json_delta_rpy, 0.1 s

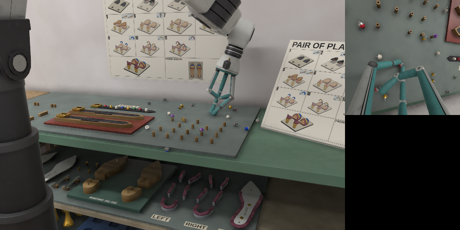R 610 -279 25, -22 30 -93, 42 89 18, 33, tips 0 -11 199, -38 -22 123, -12 8 200. Base. Camera -457 -575 361, 88 37 -30, 38 -93 -3

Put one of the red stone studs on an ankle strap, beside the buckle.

{"arm": {"grip": 0.10}}
